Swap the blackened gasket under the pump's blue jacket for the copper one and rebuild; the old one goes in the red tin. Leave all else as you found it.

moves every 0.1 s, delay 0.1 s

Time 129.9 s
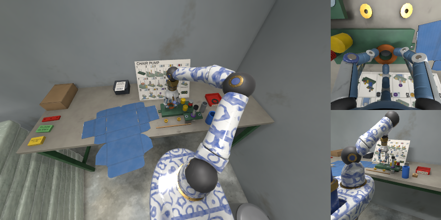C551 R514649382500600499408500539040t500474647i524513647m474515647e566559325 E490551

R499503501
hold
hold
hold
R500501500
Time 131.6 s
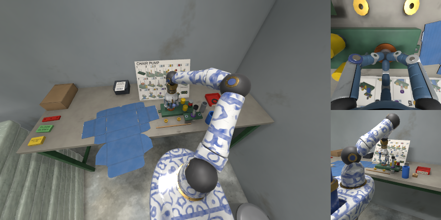C551 R514655383500600500408500539009t500487643i510505643m489506643e565563328 E490551

Rt500499503i500501503m500500503
Rt500500502i499500502
Rt500501502i498499502m502499502
Rt500503501i497499501m503498501
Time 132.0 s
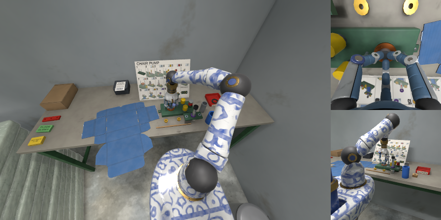C551 R514654383500600500408500539009t500486646i510505646m488507646e565562328 E490551

Rt500504500i496498500m504498500
R500505500t500505500i496498500m505497500
R500506500t500504500i496498500
R500508500t500504500m504498500
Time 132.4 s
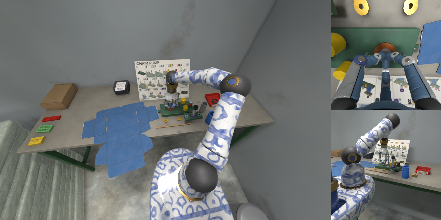C551 R513654383500600500408500539001t500491646i506503646m492504646e565562328 E490551

R500509500t500505500m504498500
R500500500t500502499i497498498m503499498
Rt500507497i491495495m509495495
R500501500t500511494i485491491m515492491
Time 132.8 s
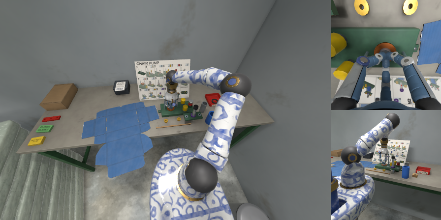C551 R514654383500600500408500539000t500492647i506503647m493504647e565562327 E490551

Rt500512493i484491490m516491490
hold
Rt500511494
Rt500508495i488493492m512493492
Rt500493499i503501498m497501498
Rt500476500i521512500m480512500
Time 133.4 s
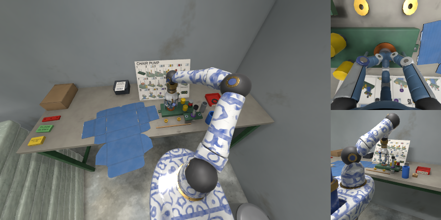C551 R514654383500600500408500539000t500492646i505503647m494503647e566562328 E490551

Rt500472500i528516500m473516500
Rt500476501m476514501
Rt500488500i514508500
Rm495503500
